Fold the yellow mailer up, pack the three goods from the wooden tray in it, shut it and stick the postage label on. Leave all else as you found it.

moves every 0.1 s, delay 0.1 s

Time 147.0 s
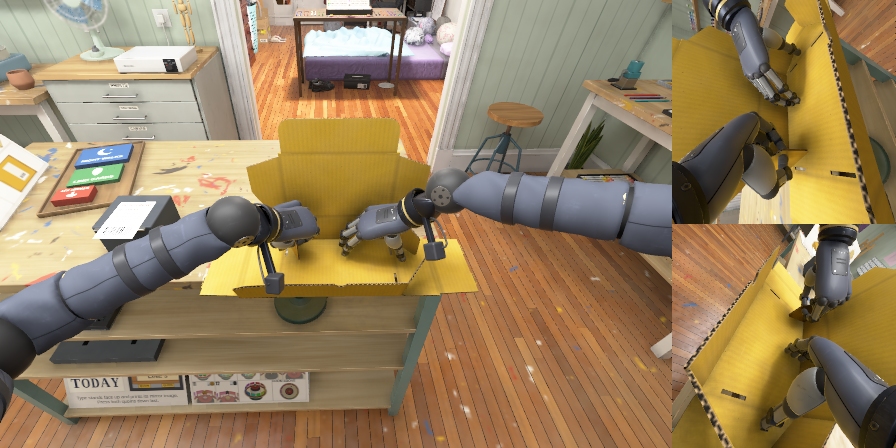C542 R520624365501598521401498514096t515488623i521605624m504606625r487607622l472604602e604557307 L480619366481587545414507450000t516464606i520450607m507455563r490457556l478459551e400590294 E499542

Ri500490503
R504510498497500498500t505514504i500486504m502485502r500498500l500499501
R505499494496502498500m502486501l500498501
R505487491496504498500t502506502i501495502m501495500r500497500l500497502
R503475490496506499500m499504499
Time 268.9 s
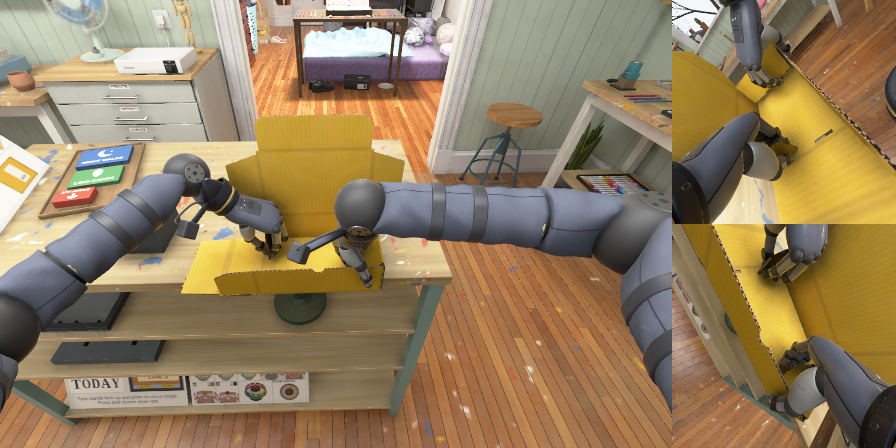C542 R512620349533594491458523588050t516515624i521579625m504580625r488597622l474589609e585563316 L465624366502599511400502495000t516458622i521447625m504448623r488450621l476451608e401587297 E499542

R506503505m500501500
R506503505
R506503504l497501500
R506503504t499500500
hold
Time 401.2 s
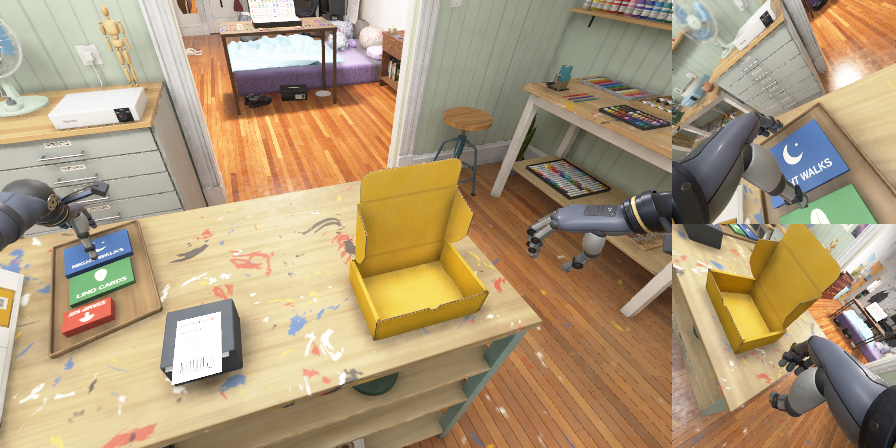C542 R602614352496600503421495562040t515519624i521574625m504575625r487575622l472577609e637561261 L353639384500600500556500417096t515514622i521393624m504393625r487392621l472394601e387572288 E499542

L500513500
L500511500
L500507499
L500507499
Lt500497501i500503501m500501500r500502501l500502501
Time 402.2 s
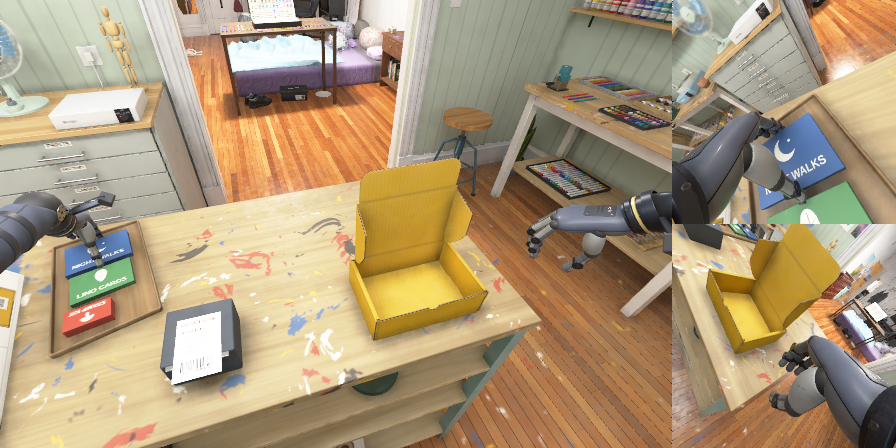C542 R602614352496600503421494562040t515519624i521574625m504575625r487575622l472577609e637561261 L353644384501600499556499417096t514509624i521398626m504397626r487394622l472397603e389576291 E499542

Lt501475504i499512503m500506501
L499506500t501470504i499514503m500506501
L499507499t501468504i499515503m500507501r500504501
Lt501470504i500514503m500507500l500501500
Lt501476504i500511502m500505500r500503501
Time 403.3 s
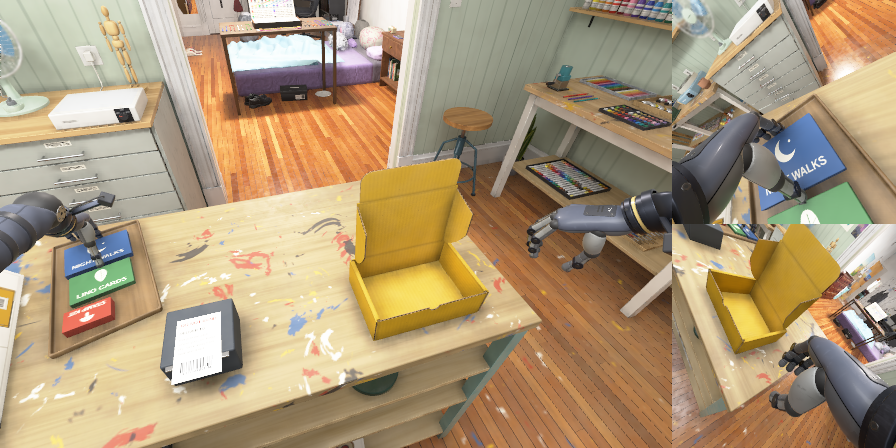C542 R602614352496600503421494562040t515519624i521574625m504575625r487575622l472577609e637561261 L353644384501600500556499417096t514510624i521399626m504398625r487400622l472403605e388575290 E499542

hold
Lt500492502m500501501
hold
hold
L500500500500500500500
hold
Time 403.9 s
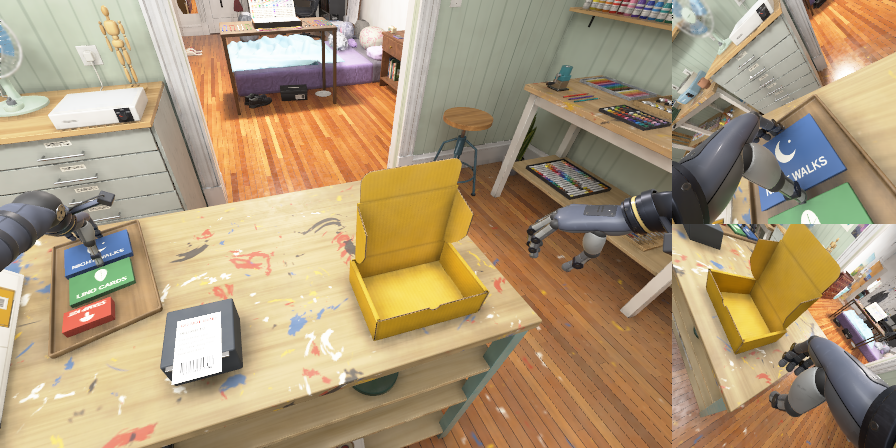C542 R602614352496600503421495562040t515519624i521574625m504575625r487575622l472577609e637561261 L353644384501600499556499417095t514510624i521400626m504399626r487401622l472403605e389575290 E499542

hold
hold
L500501500
L500504499
L500508498501500501500
L500508498r500501500
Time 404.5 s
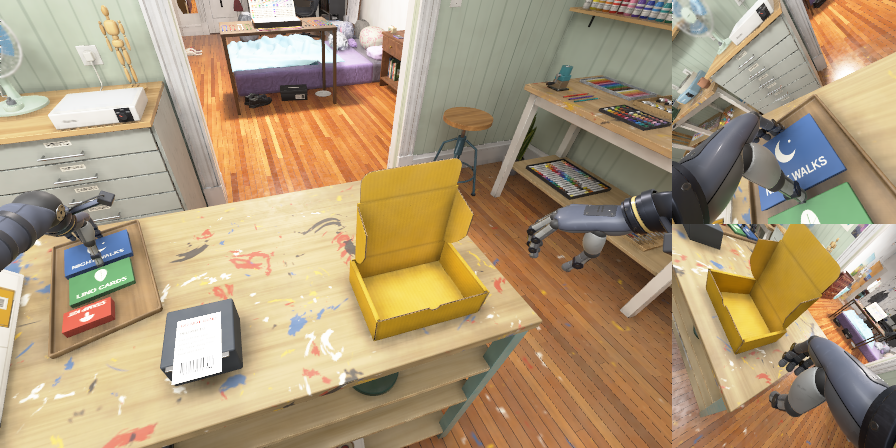C542 R602614352496600503421495562040t515519624i521574625m504575625r487575622l472577609e637561261 L353644384501600500556499417095t514509624i521400626m504399626r488401622l472403605e388575289 E499542

L500508497t500493502
Lt500498501i500500501r500501500
L500508498t500501500i500499500m500499500r500499500l500499500
Lt500502499i500498499m500498500r500497500l500498499
L500507498t501503499i500498499m500497500r500497500l500497499
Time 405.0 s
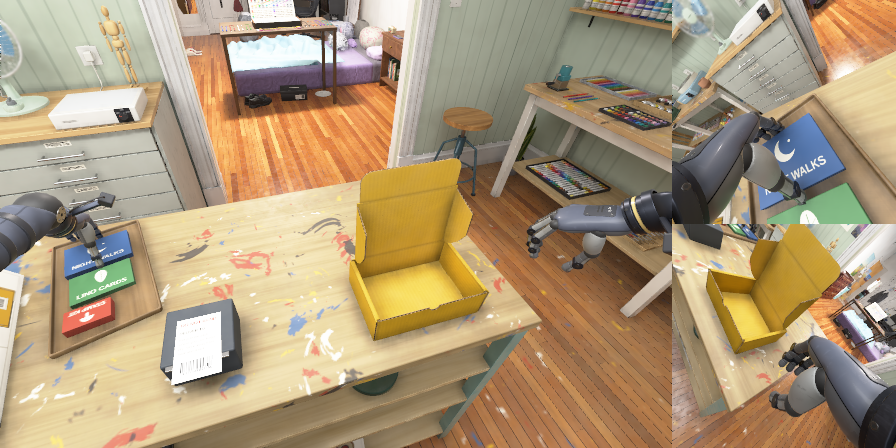C542 R602614352496600503421494562040t515519624i521574625m504575625r487575622l472577609e637561261 L353644383501600500557499418096t513511623i521397625m504397626r487400621l472401605e388575289 E499542

Ll500500499
Lr500499500l500503501
Li500496499l500505502
Lt501502499i500493497m500497499r500496500l500500501
L500506499i500491496r500494499l500495498
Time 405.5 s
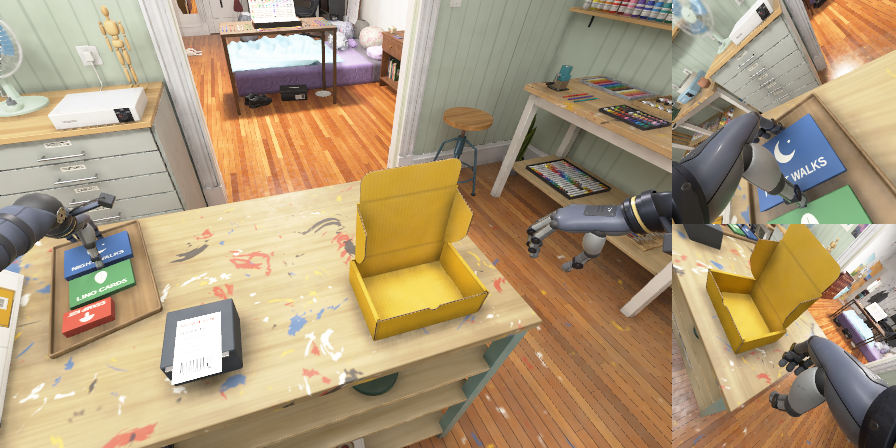C542 R602614352496600503421495562040t515519624i521574625m504575625r487575622l472577609e637561261 L353644383501600500557499417096t514513623i521398625m504395626r487397621l472404606e387575288 E499542

Lt502503499i500495498m500497499l500492496
Lr500497499l500493496
L499505499
Lt502498500l500497498
L500504498
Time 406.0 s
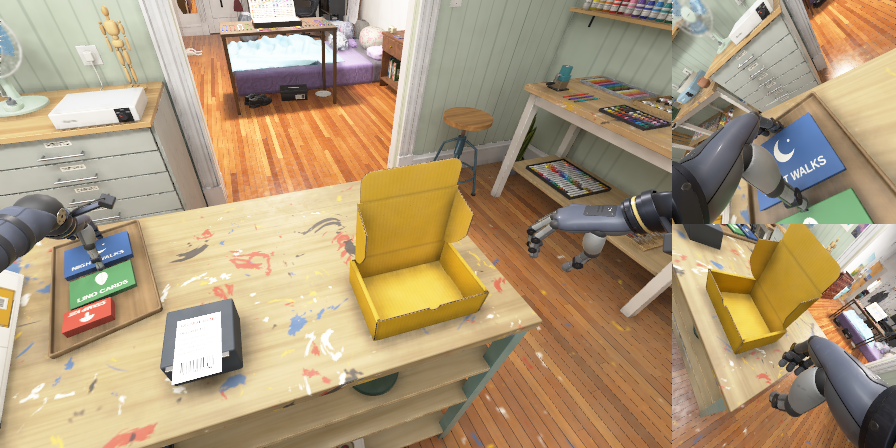C542 R602614352496600503421495562040t515519624i521574625m504575625r487575622l472577609e637561261 L354645383501600499556499417096t515517621i521395624m504391625r487391620l472395601e387575288 E499542

Lt502497500
L500505499
L500505499t501497502i500499500m500502501r500502501l500502501
Lt501498501i500501500m500502500
L499505500t501492502i500504501m500504500
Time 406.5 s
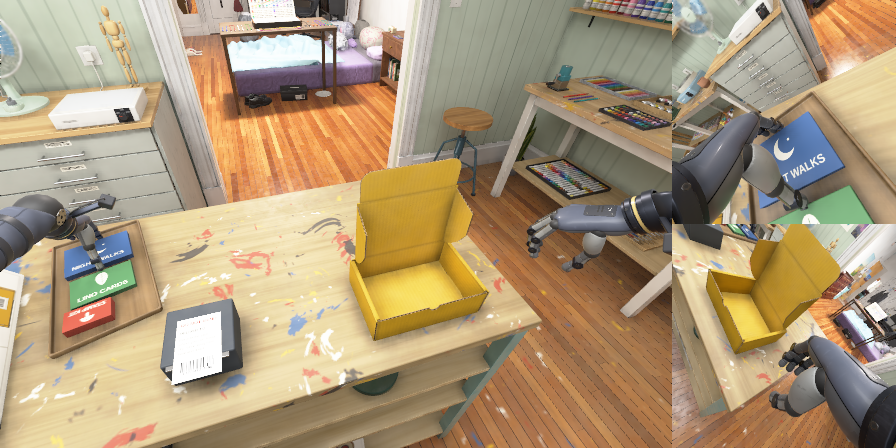C542 R602614352496600503421494562040t515519624i521574625m504575625r487575622l472577609e637561261 L354644382501600499556499417096t515515621i521394624m504392625r487392621l472395601e386575287 E499542

Lt501484503i500508502m500505500
Lt500499501i500498500m500500501l500502501
L498506501t501497502
Lm500497500
Lt501499501i500502501m500499500r500503500l500499500
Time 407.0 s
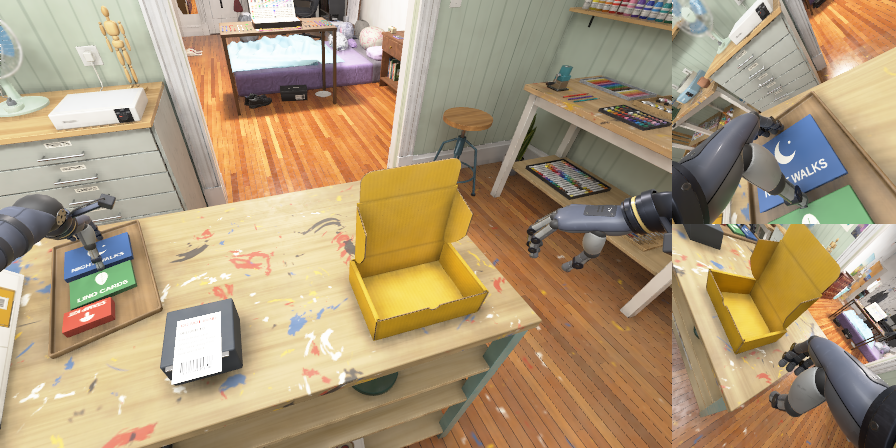C542 R602614352496600503421495562040t515519624i521574625m504575625r487575622l472577609e637561261 L354645382501600499556499417096t515514622i521395624m504394626r487393621l472397602e386575287 E499542

Lt500492502i500507502m500502500r500509500l500504503
Li500508502r500508500
Lt500496502i500499500r500498500l500501500
Li500495499l500497498
Lt501496502i500495499
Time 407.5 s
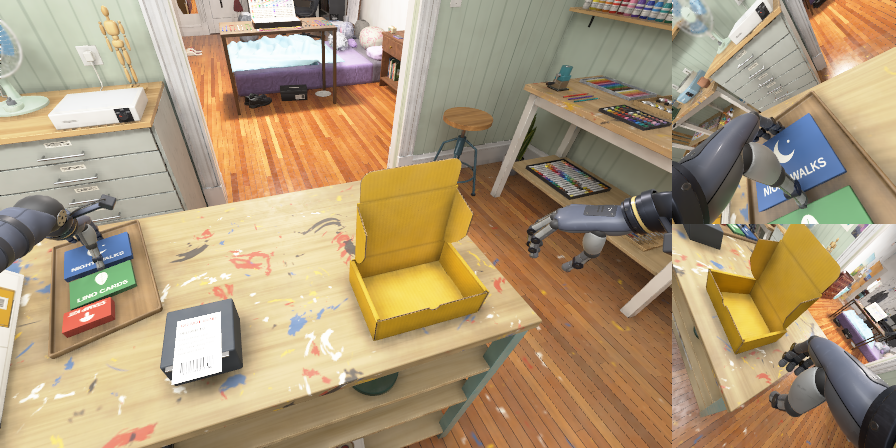C542 R602614352496600503421495562040t515519624i521574625m504575625r487575622l472577609e637561261 L354645382501600499556499417096t515513622i521398625m504396626r487397621l472400605e386575287 E499542

Lt501494502i500501500m500502499r500501500l500498499
L498504501t500491503i500503501m500501500r500506500l500501501
Lt500486504i500505502r500502500l499499499
Lt500485504i500505501m500500501
Lt500484504i500504501m500501500
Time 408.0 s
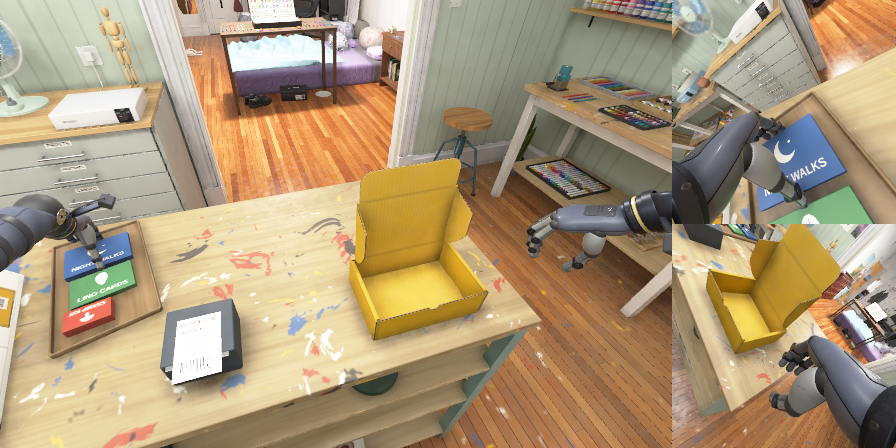C542 R602614352496600503421494562040t515519624i521574625m504575625r487575622l472577609e637561261 L354645382501600499557499418096t515513623i521399626m504397626r487399622l472400605e387575288 E499542

Lt501484504i500503501r500503500l500501501
Lt501483504i500504501m500502500
Lt501482504i500505501
L498506502r500502500
Lt500482504i500505501r500503501
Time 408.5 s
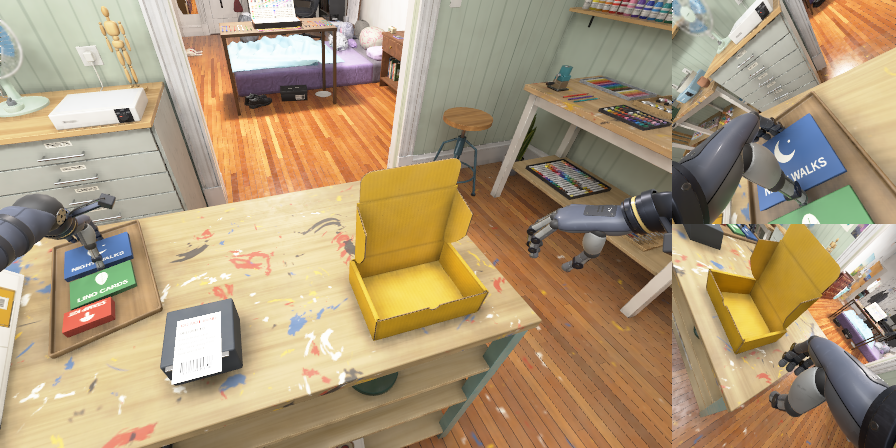C542 R602614352496600503421494562040t515519624i521574625m504575625r487575622l472577609e637561261 L354644382501600499557499418096t515510624i521400626m504398626r487400621l472401605e387575288 E499542

L498505502i500507502m500501500
Lt500482504m500502500
Lt500480504i500508502
Lt500479504i500509502r500502500
Lt500477504m500502500
Lt500476504i499509502r500503500
Lt500475504i499510502m500503500
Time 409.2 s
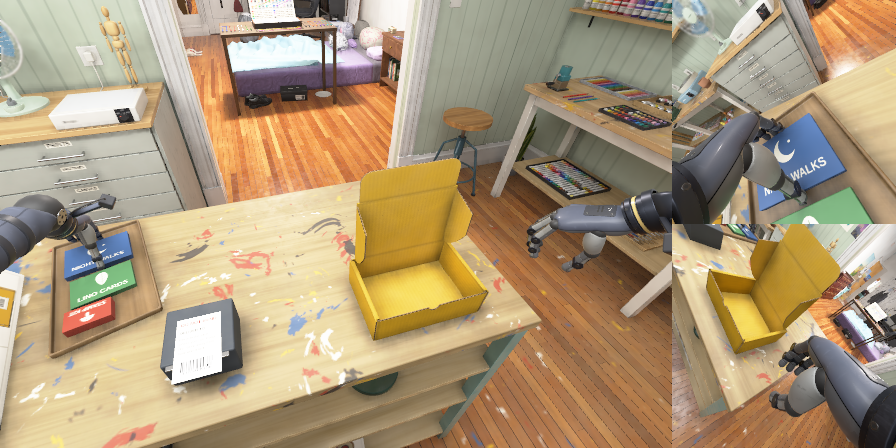C542 R602614352496600503421494562040t515519624i521574625m504575625r487575622l472577609e637561261 L353645383501600500557499418096t515510624i521400626m504399626r487400622l472401605e387575288 E499542

L499503501t501474504i499512503m500504501r501505501
L499490501t501473504
L498473501t501472504i500513503
L499461500t501474503i500510502r500503500l500501500
L502457499t501488499i500503500m500502500r500502500
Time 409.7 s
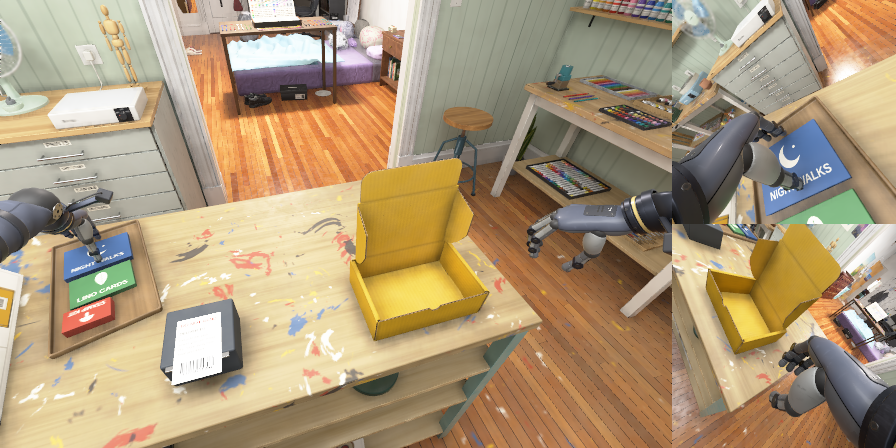C542 R602614352496600503421495562040t515519624i521574625m504575625r487575622l472577609e638561261 L354639382500600500556499417067t515489628i520411628m504402626r488404622l472401605e385573286 E499542

L506462497t500521497i501486497m500499499r499498499
L506479497t499522498i501488498
L503494499t500506499i500498499m500503499
Lt500507498i500500499m500500499r500499500l500495498
L500500500t500506499l500502501
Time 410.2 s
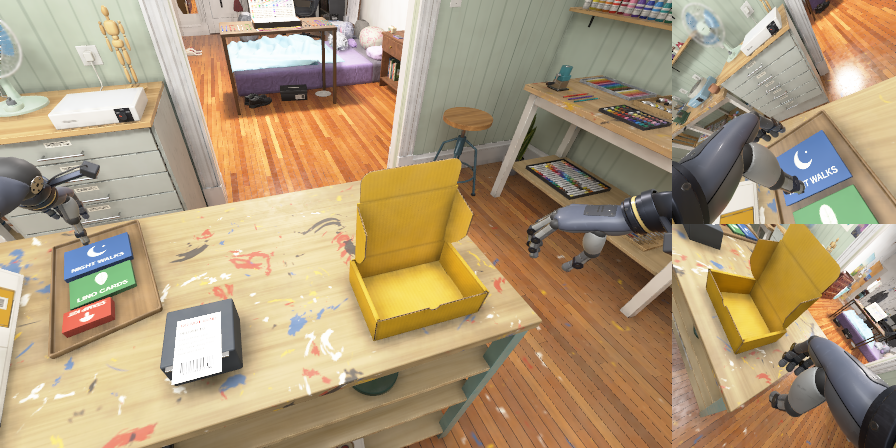C542 R602614352496600503421495562040t515519624i521574625m504575625r487575622l472577609e637561261 L355625382500600500557500418080t515498626i521403627m504403626r487403621l472402605e381566282 E499542

L500503499m500498500r500499500l500503501
R500500499 L500509499t500505499i500498499m500499500l500502501
L499514499t500505499i500496499m500496500r500496500l500496498
R499500500 L499515499500501500500t500504499i500496500m500498500r500497500l500497499
L499515499t500506499i500495500m500494501r500494500l500496498
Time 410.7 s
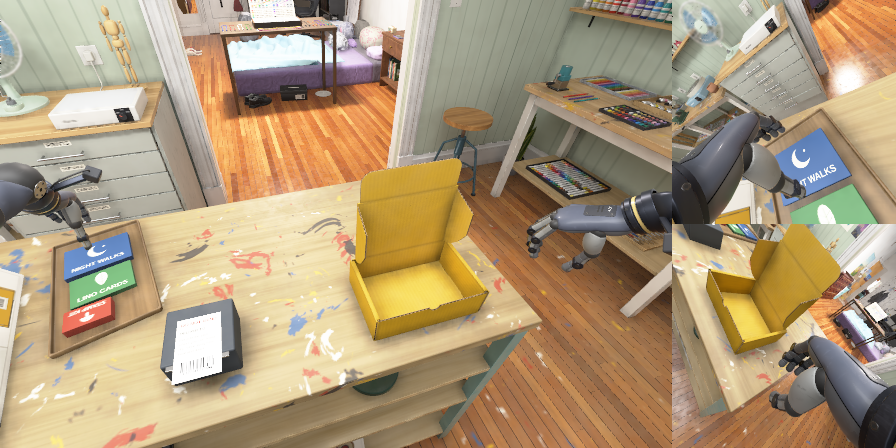C542 R602614352496600503421495562040t515519624i521574625m504575625r487575622l472577609e637561261 L355628382500600500556500417089t515505625i521401625m504401625r487401621l472401605e381568283 E499542

L499514499t500501500i500498500m500499500r500498500l500499500
L499514499500501500500t500505498i500496498m500494499r500494500l500496498
L500514498
L500517499
L500522500t500501500i500497499m500499500
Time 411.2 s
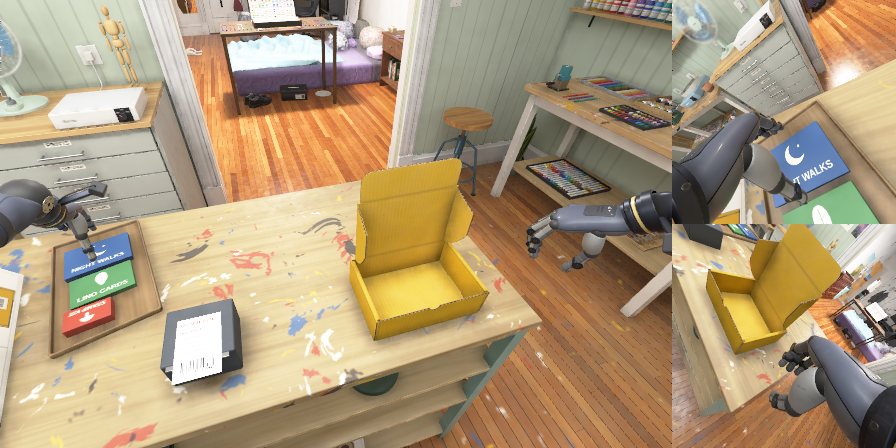C542 R602614352496600503421495562040t515519624i521574625m504575625r487575622l472577609e637561261 L355636381500600500555500416096t515512623i521397625m504394625r487393621l472396603e382571283 E499542

L500523500t500501500i500495498m500498500r500499499l500498499
L499519500
L500512500
L500508499
hold
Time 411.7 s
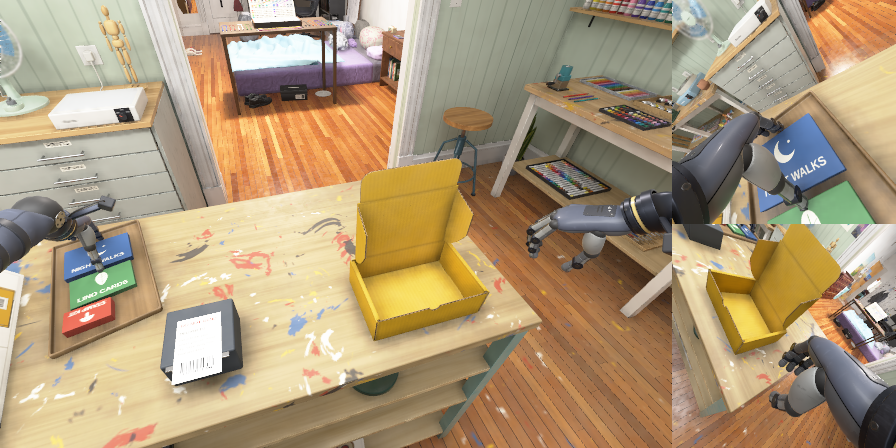C542 R602614352496600503421494562040t515519624i521574625m504575625r487575622l472577609e637561261 L355644381501600500555500416096t514516622i521396625m504392624r487391621l472394601e385576285 E499542

hold
Lt502498500
hold
R499499501
R498499501 Lt502497501
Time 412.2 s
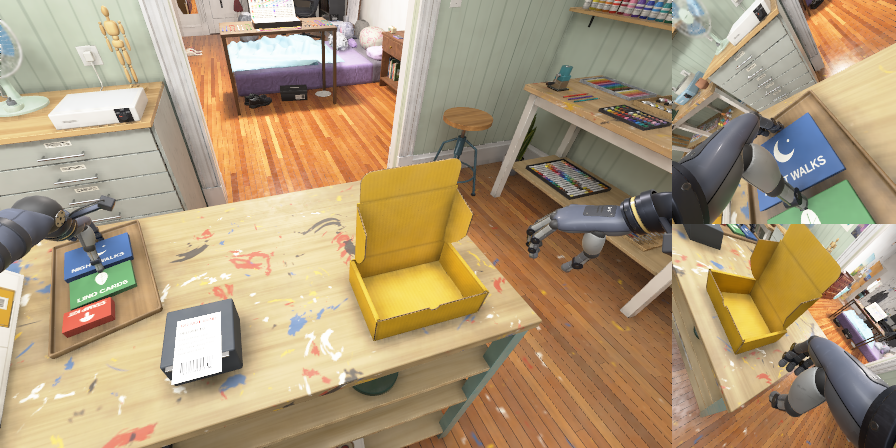C542 R602614352496600503421494562040t515519624i521574625m504575625r487575622l472577609e637561261 L355645381501600499555499416096t514516621i521396625m504392624r487391620l472394601e385576286 E499542

Lt503497501
hold
hold
L498506502t503497502
L497505504
L497505505t502496502
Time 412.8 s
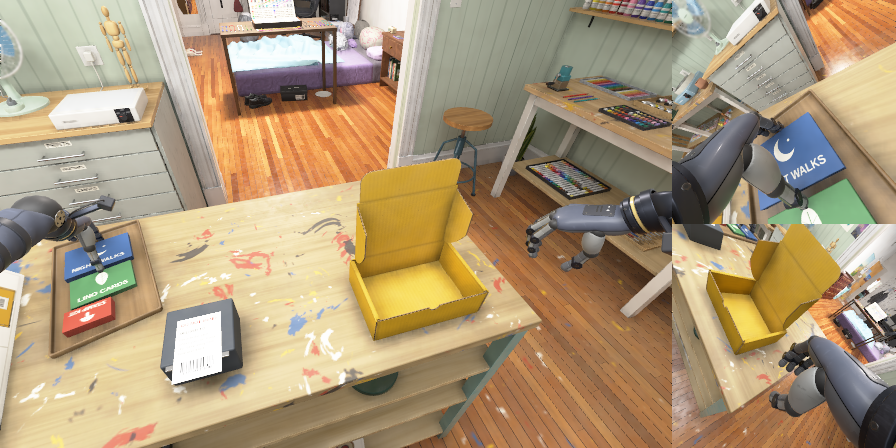C542 R602614352496600503421494562040t515519624i521574625m504575625r487575622l472577609e637561261 L354645381501600499555498416096t515516621i521396625m504392624r487391620l472394601e385576286 E499542

R499500501 L497505504t502494502
L497505504
L497505503t502493502
L498505502
L499505500t502490503
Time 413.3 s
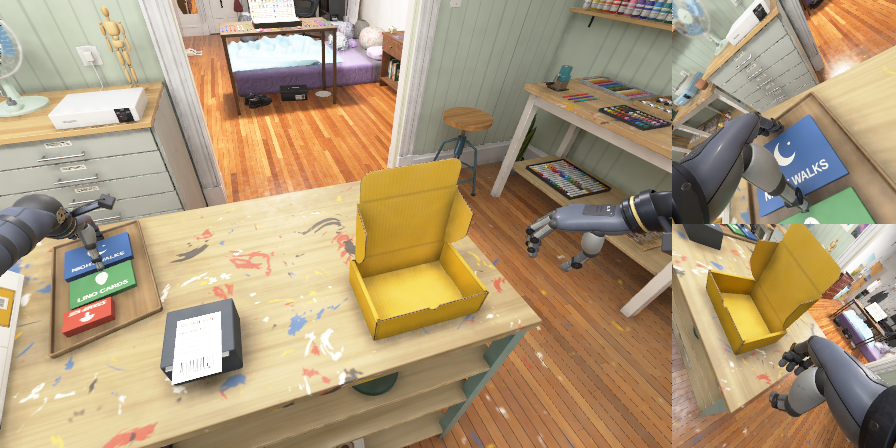C542 R602614352496600503421494562040t515519624i521574625m504575625r487575622l472577609e637561261 L353645383501600499555498416096t515518621i521396625m504392624r487391620l472394601e388577289 E499542

Lt501489503
Lt502489503
L499506501t501489503
Lt501489503
hold
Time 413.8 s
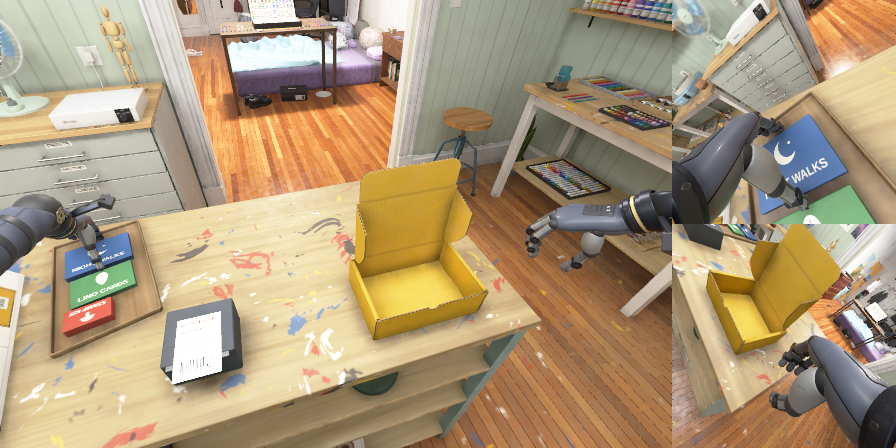C542 R602614353496600503421494562040t515519624i521574625m504575625r487575622l472577609e637561262 L354645383501600499555498416096t515516621i521396625m504392624r487391620l472394601e388577289 E499542

Lt502489503
L498506502t501491503i500499500m500501500r500502501l500502501
L499502501t500492502i500503501m500502500r500508501l500506503
L499497501t500488504i500505502m500503501l500505503
L497497503t501491502i500504501
L496499506t500491503i500505501m500505501r500504500l500503502
L496500507t500502499i500495498m501500500r500495500l500497498
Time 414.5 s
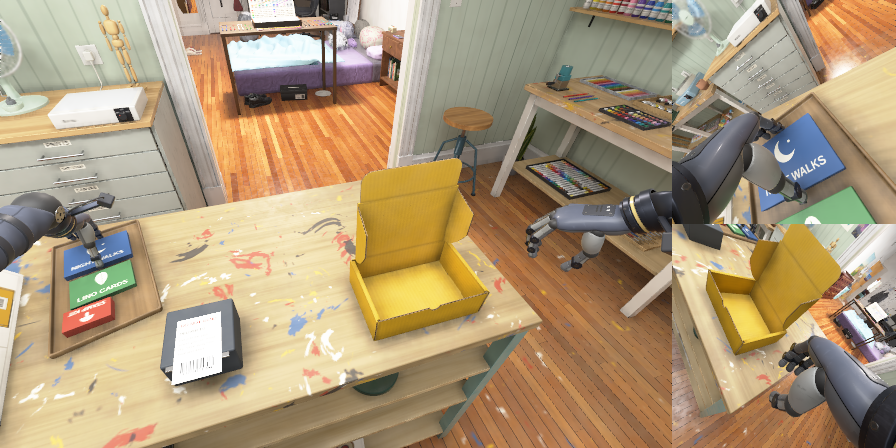C542 R602614352496600503421495562040t515519624i521574625m504575625r487575622l472577609e638561261 L354644383501600499555499416096t515510624i521399626m504394625r487399621l472399604e387576288 E499542

L496501507i500492498m500499500
Li501491497
Lt500501500m500498500r500497500l499496498
L499500499t501502500i500497499m500497499r500497499l499496498
L500501498t501500500i499500500m500498499r500499499l499496498
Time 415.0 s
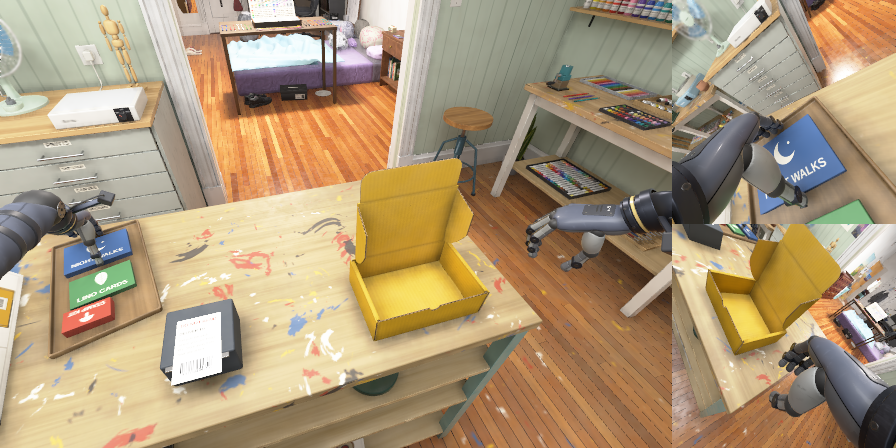C542 R602614352496600503421495562040t515519624i521574625m504575625r487575622l472577609e637561261 L352644385500600500555499416096t515514622i521393624m504394625r487393621l473399604e392577292 E499542

L501501498t500503499i500498499m500496498r501496498l500494496
L502501498t500503498l500496497
Lt500502499r500497499l500497498
Li500499499
L500502499
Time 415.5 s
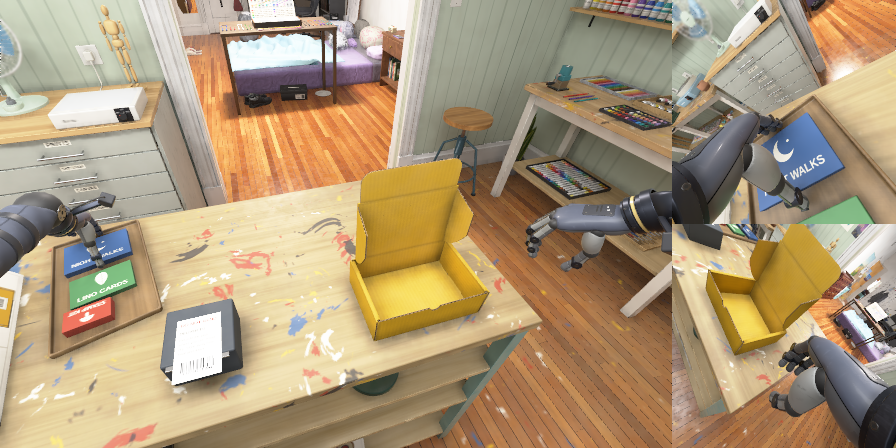C542 R602614352496600503421495562040t515519624i521574625m504575625r487575622l472577609e637561261 L353645385500600500555500416096t515517621i521390622m504390623r488389620l472393601e390577290 E499542

L500504500
L500505500
L500505500
hold
hold
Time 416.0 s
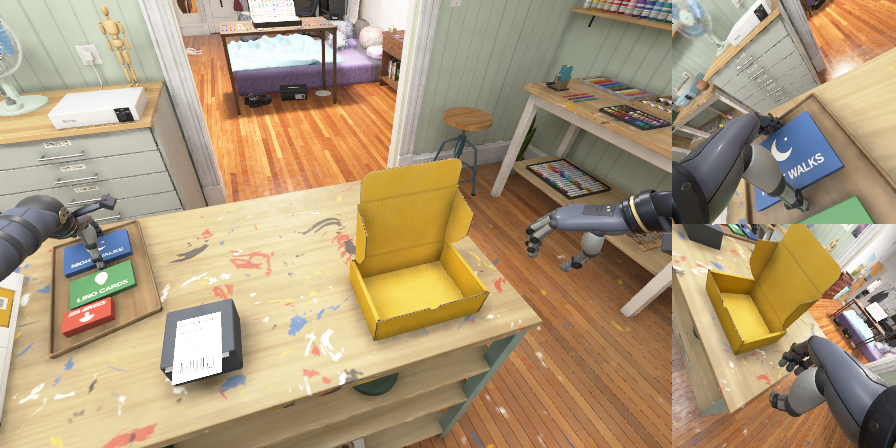C542 R602614352496600503421495562040t515519624i521574625m504575625r487575622l472577609e637561261 L353646384500600500555500416096t515517621i521390622m504389623r487389619l472392600e391578290 E499542

L500501500
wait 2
Lt500496501i500501500m500501500r500503501l500502501
Lt500490503i500503501m500502500
Lt500483504i500507502m500504501r500505502l500504503
Lt500476504i499511503m500507501
L501500499t500474503i499512503m500509502r500503501
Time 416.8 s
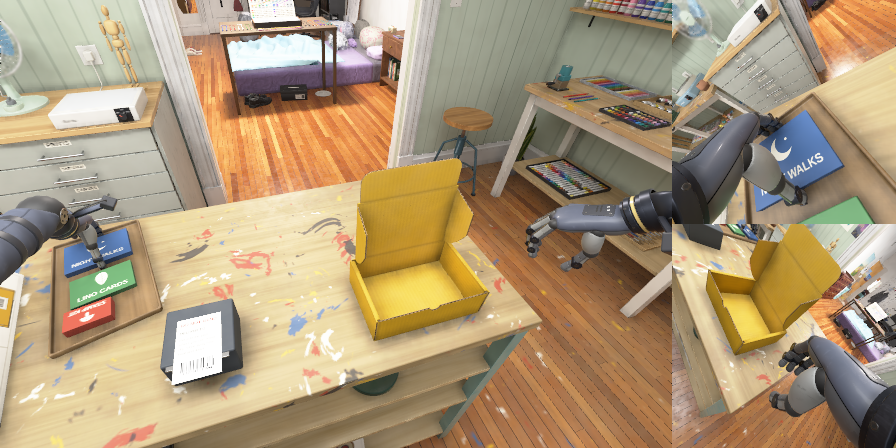C542 R602614352496600503421495562040t515519624i521574625m504575625r487575622l472577609e637561261 L353647385500600500555500416096t515509623i521393623m504390623r487392621l472394601e391578291 E499542

Li499512503
Lt501478502i500513503m500504501r500505501
Lt501477503i500515505m500509502l500503502
Lt501483503i500514505m500507502l500504502
Lt501482503
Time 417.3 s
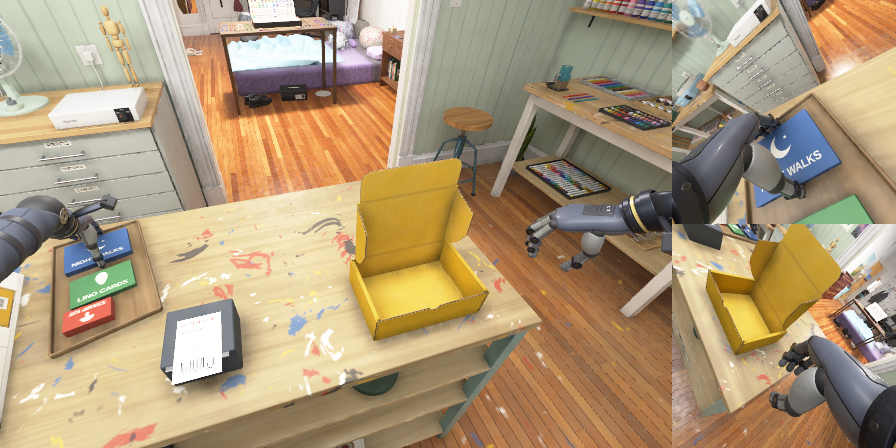C542 R602614352496600503421495562040t515519624i521574625m504575625r487575622l472577609e637561261 L353646384500600500555500416096t515505625i521394623m504394624r487394621l472397603e390578290 E499542

Lt501484502i500511503m500505501r500503501
Lt501482503i500514504
L500502499t501473503i499518504m500507501r500504501
Lt501471503
L500501499t501470503i499520505m500508501l500501501
hold
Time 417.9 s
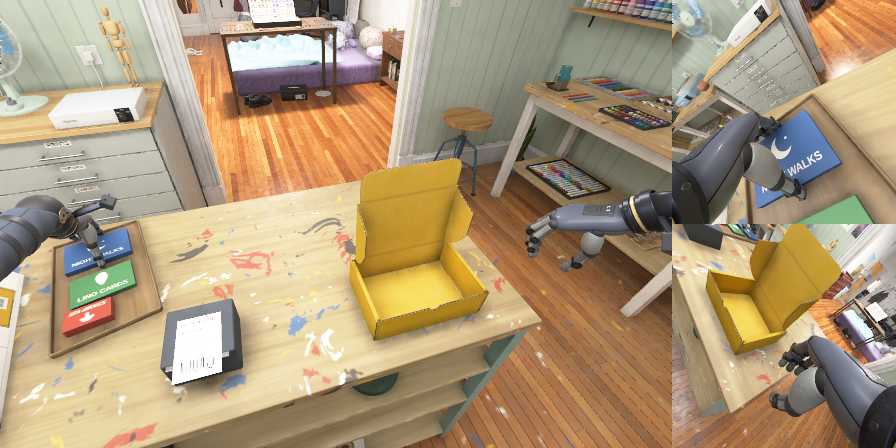C542 R602614352496600503421495562040t515519624i521574625m504575625r487575622l472577609e637561261 L353646384500600500555500416096t515506625i521394624m504395625r487395622l472400605e390578290 E499542

hold
hold
hold
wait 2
L500485499
L500467499e485480491
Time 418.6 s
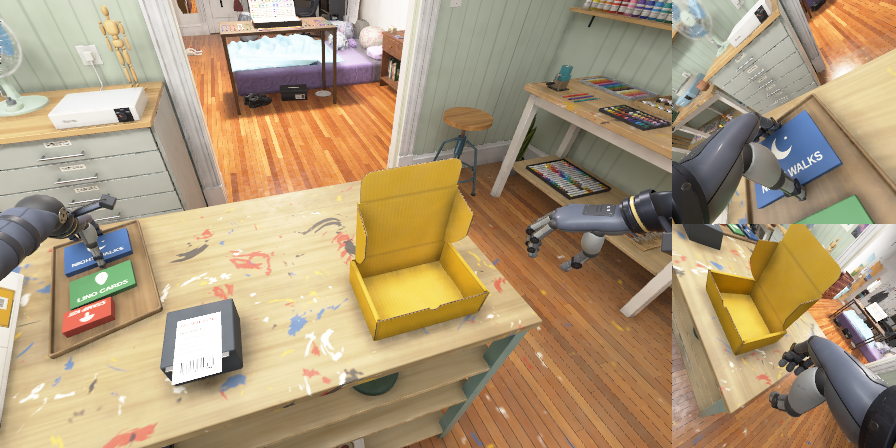C542 R602614352496600503421495562040t515519624i521574625m504575625r487575622l472577609e637561261 L353645384500600500555500416096t515506625i521394624m503395625r487395622l472401605e390578290 E499542

L499457499e485477491
L502457498e487478492
L507462497
L514470495500501499500
L526480490501502499500
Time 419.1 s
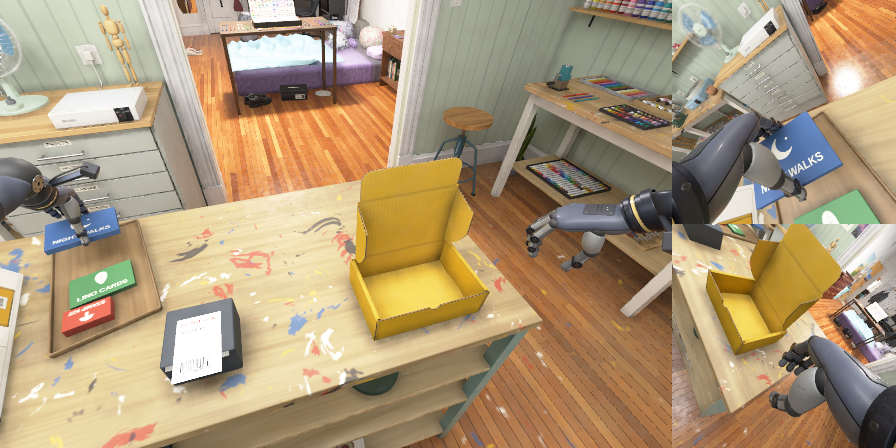C542 R602613352496600503421495562040t515519624i521574625m504575625r487575622l472577609e637561261 L355624383500600500555500416096t515507625i521395624m503396625r487396622l472401605e383567285 E499542

L537489484501502498500
L546495480500503498500
L550497479500503498500
L551498479500503498500
L551499478500503497500
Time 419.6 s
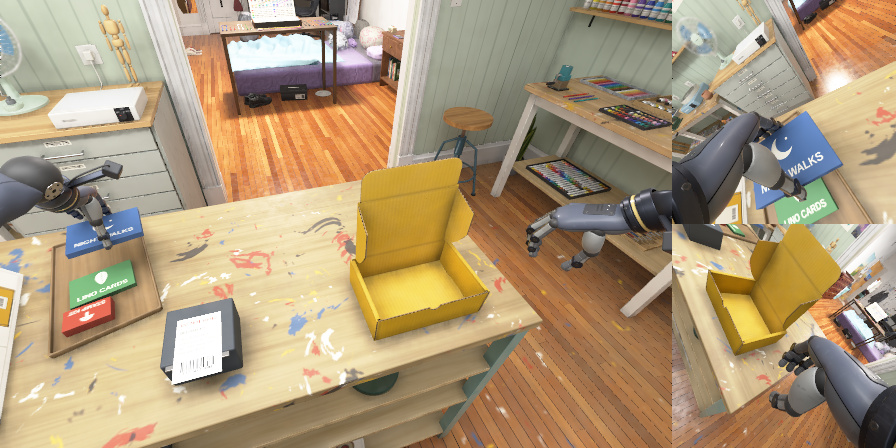C542 R602613352496600503421495562040t515519624i521574625m504575625r487575622l472577609e637561261 L377620374502600502551500414096t515507625i521395624m503396625r487396622l472401605e375564274 E499542

L551499478501503497500e495498491
L551498479501503498500e497496495
L550498479500503498500
L551499479500503497500
L551499479500503497500
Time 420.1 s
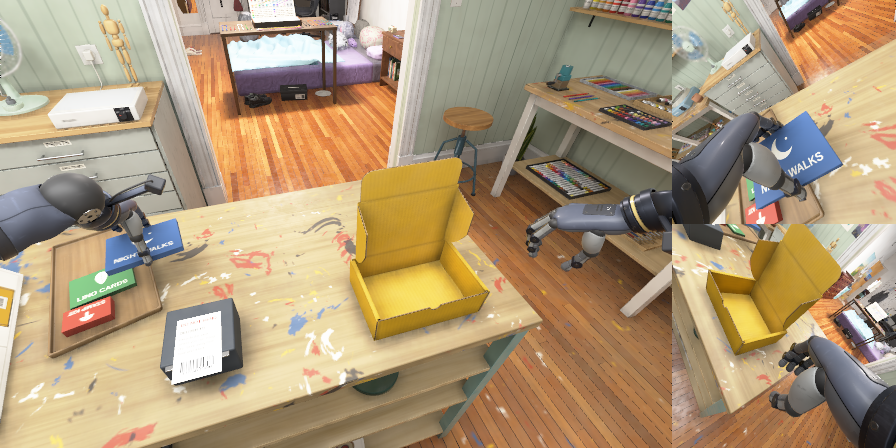C542 R602613352496600503421495562040t515519624i521574625m504575625r487575622l472577609e637561261 L404619363506600503547500412096t515507625i521395624m503396625r487396622l472401605e372563269 E499542

L551498479500503498500t500469503i500518504m501506500r501504501
L550498479500503498500
L550498479500503498500e508500514
L550498479501503498500
L551498479501503498500
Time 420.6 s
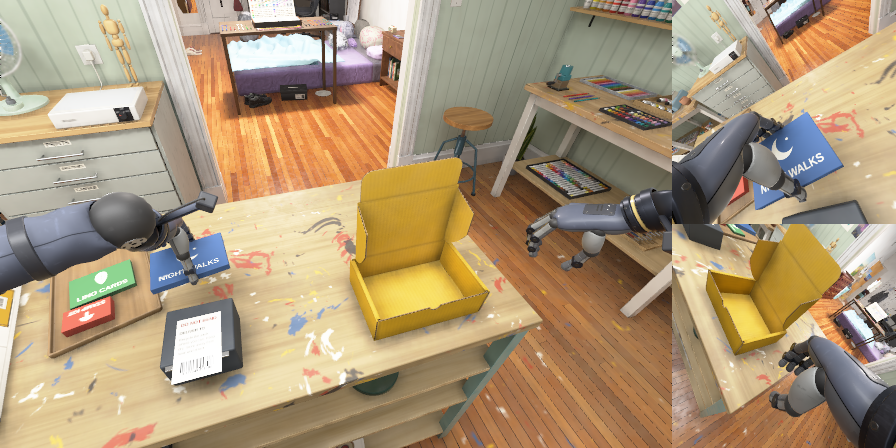C542 R602613352496600503421495562040t515519624i521574625m504575625r487575622l472577609e637561261 L432618352510599504542500409096t515508624i521396625m504396625r488396622l472401605e375564274 E499542

L551499479500503497500
L550498479500503498500
L550498479500503498500e522504526
L551498479501503498500e526503528
L551498479501503498500
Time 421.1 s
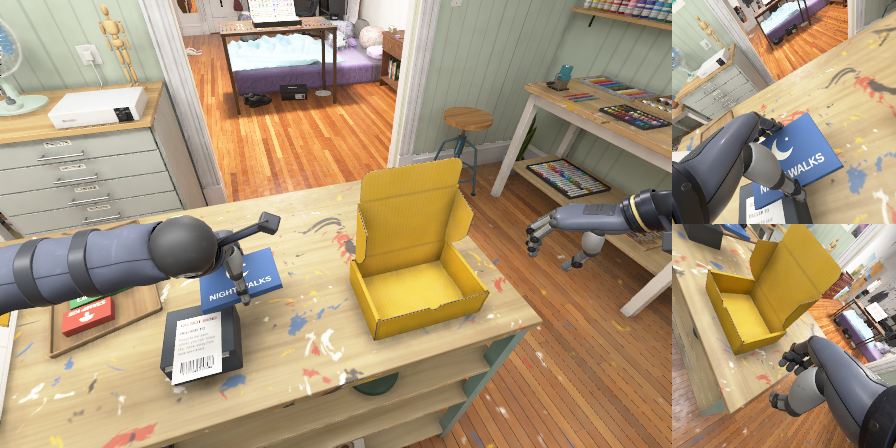C542 R602614352496600503421495562040t515519624i521574625m504575625r487575622l472577609e637561261 L460618342514599505537500407096t515508624i521396625m504396625r488396622l472401605e384568286 E499542

L550499478500503498500
L550498479500503498500
L550498479500503498500e541506527
L550498479501503498500e545505525
L550498481501503498500e548506522
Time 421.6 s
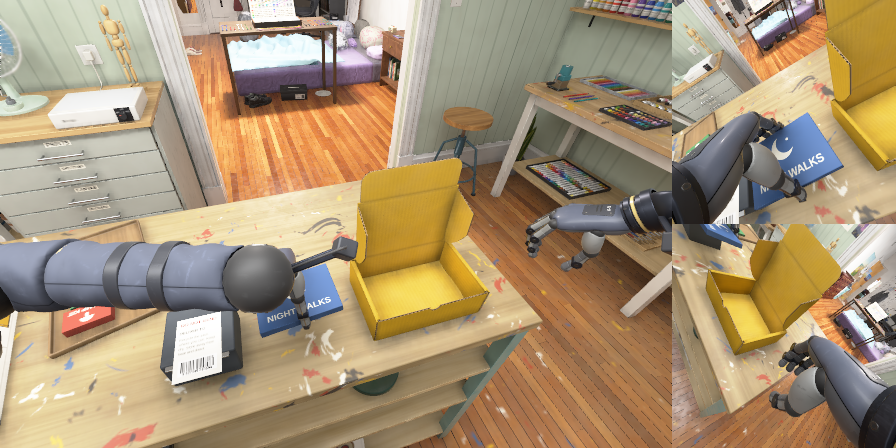C542 R602614352496600503421495562040t515519624i521574625m504575625r487575622l472577609e637561261 L487617330518598506532500405096t515508624i521396625m504396625r488396622l472401605e403572302 E499542

L552499487t502468503i500515504m500504500r499504501e551505520
L553499495500502499500
L553499504
L553499511
L553499514e552499505
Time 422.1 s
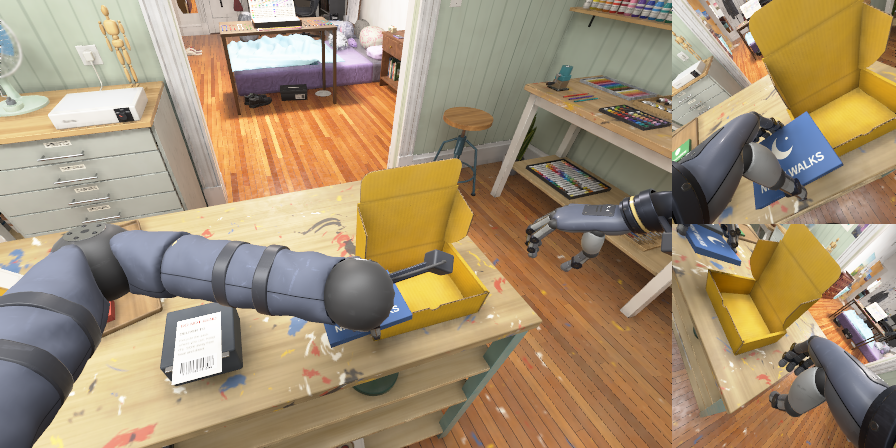C542 R602614352496600503421495562040t515519624i521574625m504575625r487575622l472577609e637561261 L515616328519598506529500404096t516507625i521395624m504395625r487396622l472401605e431574312 E499542

L551500516e550496502
L546502522500500502500e545493500
L540505529499500505500e544493497
L528510538498500508500e540494495
L517515544497500511500e536495493
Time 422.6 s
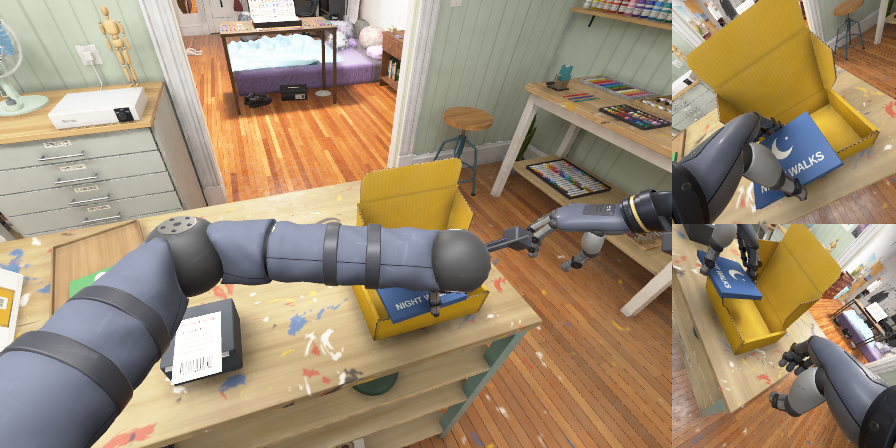C542 R602614352496600503421495562040t515519624i521574625m504575625r487575622l472577609e637561261 L540618340514599503529499404096t516506625i521395624m504395625r487396622l472401605e457572313 E499542

L509523539498500510500e531500492
L505529528499500507500t499469502i499517504m500506500r501505501e524505492
L501534516500500504500e515516492
L499535507e507526491
L498533502e503525492
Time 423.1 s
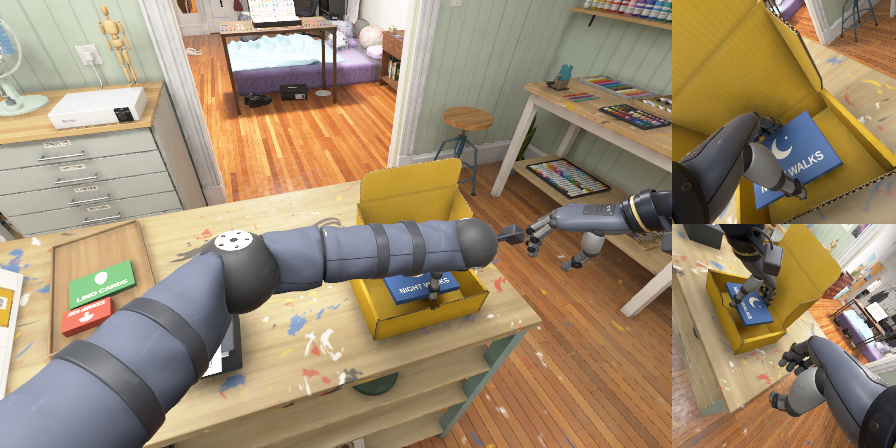C542 R602614352496600503421495562040t515519624i521574625m504575625r487575622l472577609e637561261 L544633355500600499529499404096t516506625i521394624m504395624r487396622l472401605e473574309 E499542

L498529500
L499523500
L500517500
L500509500
Le500504499
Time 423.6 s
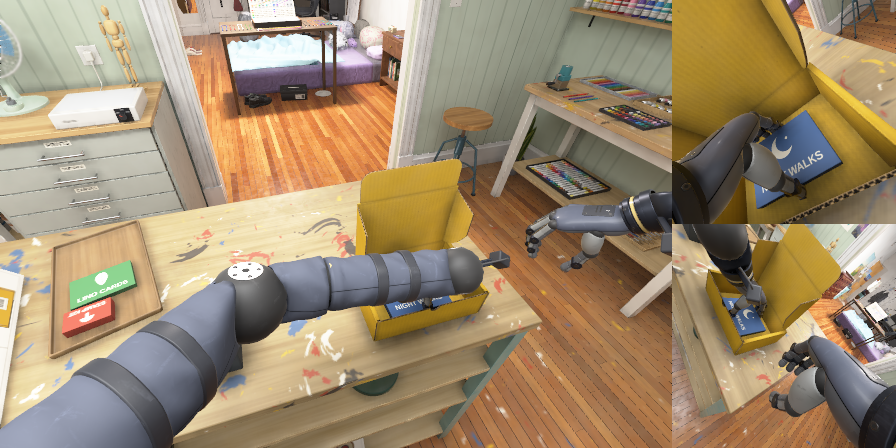C542 R602614352496600503421495562040t515519624i521574625m504575625r487575622l472577609e637561261 L543646355500600500529500404096t516506625i521394624m504395624r487395622l472401605e474584305 E499542

L499500500
hold
hold
Lt498470502i500519504r500506502
hold
hold
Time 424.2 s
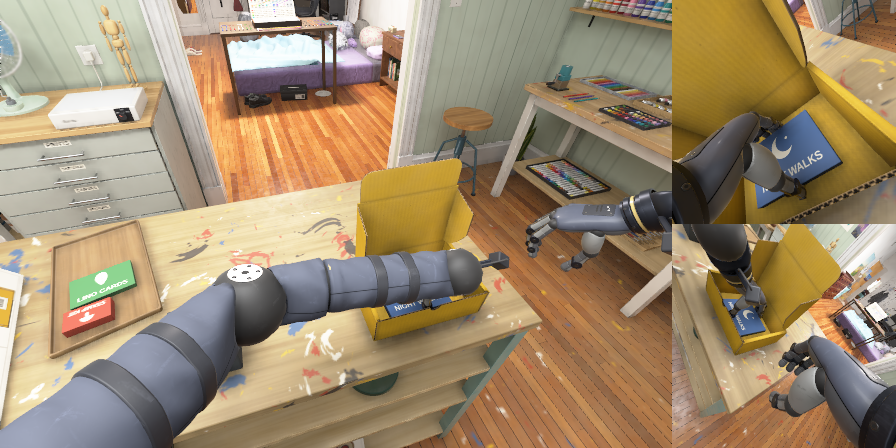C542 R602614352496600503421495562040t515519624i521574625m504575625r487575622l472577609e637561261 L543646355500600500529500404096t516506625i521394624m504395624r487395622l472401605e474585305 E499542

Lt498477503i501513504m500505501r501505501
Lt498481502i501511503m500504500r501504501
Lt499490502i500506502m500502500r500502501
Lt500499500i499501500m500501500r499500500
Lt501500500i499499499m500499500r500498499l500499499
Lt501501500i500496498m500497500r500497498l500498499
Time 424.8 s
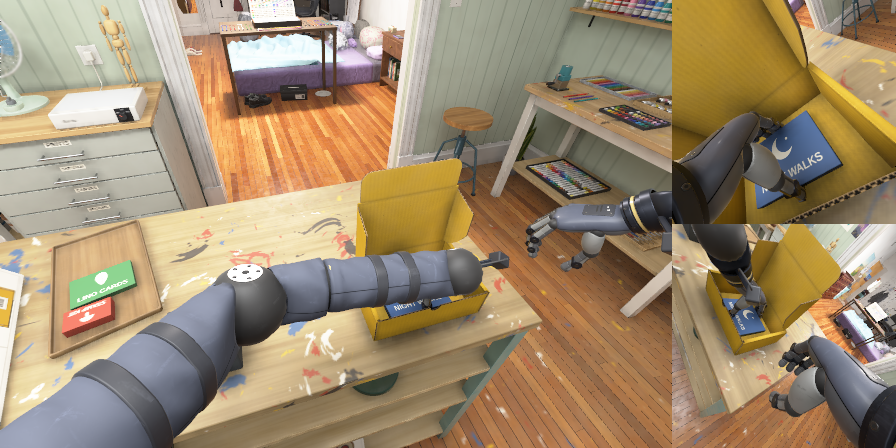C542 R602614352496600503421495562040t515519624i521574625m504575625r487575622l472577609e637561261 L543646355500600501529500404096t515508624i521394624m504395624r487395623l472401605e474585305 E499542

Lt501501500i500493497m500496500r500496498l500497498
Lr500499500
Li500494496r500501501
Lt500502499i500499499l499494497
Lt500503499i500502501r500501500l500495497
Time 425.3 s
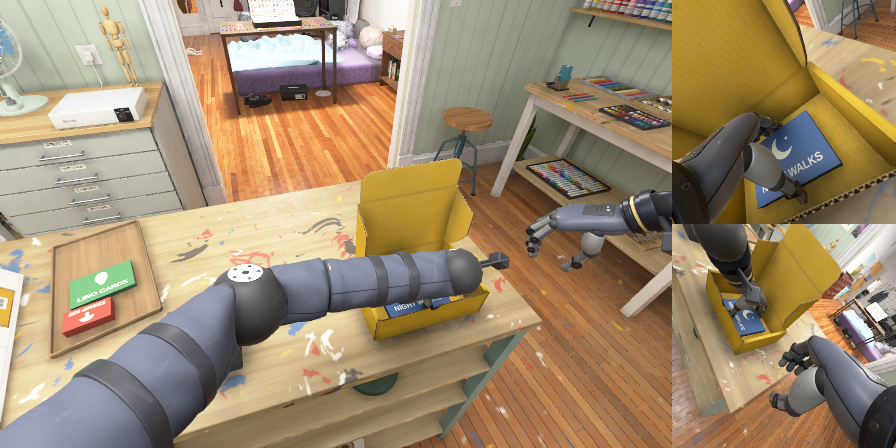C542 R602614352496600503421495562040t515519624i521574625m504575625r487575622l472577609e637561261 L543646355500600500529500404096t516510624i521390623m504391624r487392621l473402605e474585305 E499542

Li500503501m500501500l499495497
Lr500499499l499497498
Lr500499500
L500492500
L500478500l500499500
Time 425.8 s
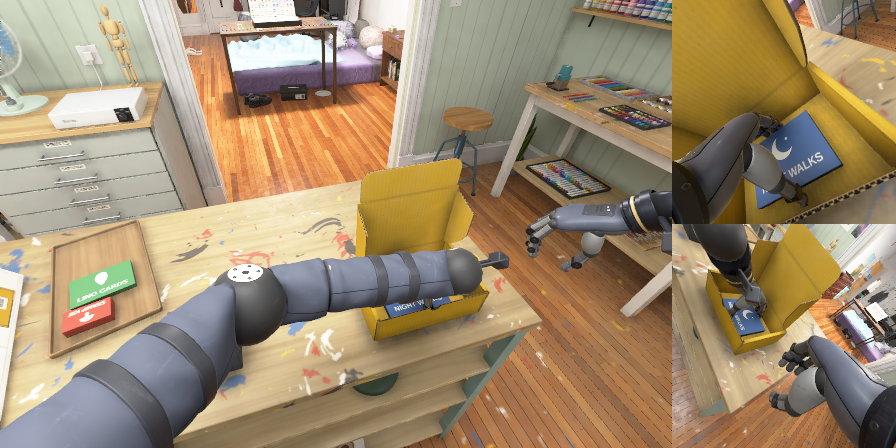C542 R602614352496600503421495562040t515519624i521574625m504575625r487575622l472577609e637561261 L543646355500600500529500404096t516513623i521393624m504392624r487393621l472395602e474585305 E499542

L499467500
L499463500i500499500
L499464500t500501500
L500464500
L498468489501500497500r500499499e489484508
